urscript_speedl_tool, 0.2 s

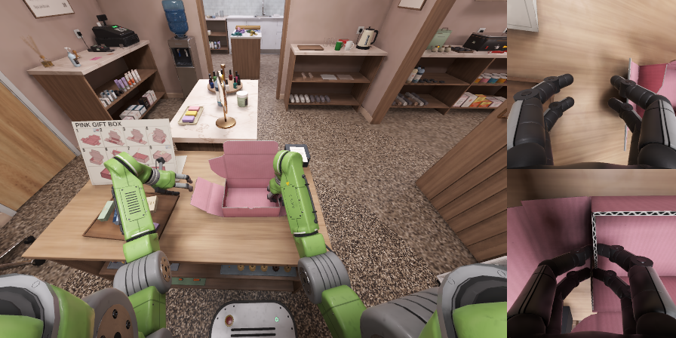R 107 620 419, 0 98 18, -100 0 -3, 0, tips 18 -2 144, 18 12 146, -18 7 143, -18 -7 144. L -299 580 438, 33 87 37, 93 -36 1, 48, tips 18 32 146, 18 -32 147, -18 -33 147, -18 33 147. Base. Camera 665, 0 73 69, 100 0 0

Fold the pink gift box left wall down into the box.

speedl(in_tool([0.000, 0.000, 0.000, 0.00, 0.00, 0.00]), a=5) # right
rq_move(255) # right
set_thumb([0.000, 0.000, 0.000]) # right
set_index([0.000, 0.000, 0.000]) # right
set_middle([0.000, 0.000, 0.000]) # right
set_ring([0.000, 0.000, 0.000]) # right
speedl(in_tool([-0.029, 0.075, 0.068, -0.13, 0.02, -0.03]), a=5) # left
rq_move(157) # left
set_thumb([0.000, 0.000, 0.000]) # left
set_index([0.000, 0.000, 0.000]) # left
set_middle([0.000, 0.000, 0.000]) # left
set_ring([0.000, 0.000, 0.000]) # left
set_base([0.000, 0.000, 0.00])
